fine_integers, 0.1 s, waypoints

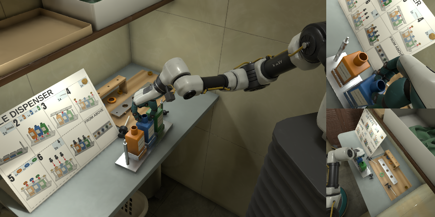R 438 -425 135, 2 -4 -100, 96 -29 3, 18, tips 14 29 124, 24 64 125, 6 60 125, -10 43 56, -22 42 51. Base. Camera 580 337 808, -21 -75 -63, -96 27 0
43760,-42527,13454,24930,18476,-152,1841,1404,2861,12441,2398,6449,12483,600,5955,12528,-983,4318,5595,-2194,4169,5063,0,0,0

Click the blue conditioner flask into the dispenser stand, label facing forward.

43803,-42536,13409,24941,18479,-154,6203,1487,384,12325,2398,8249,12483,604,8479,12431,-983,4018,6195,-2094,3969,5563,14,2,-7
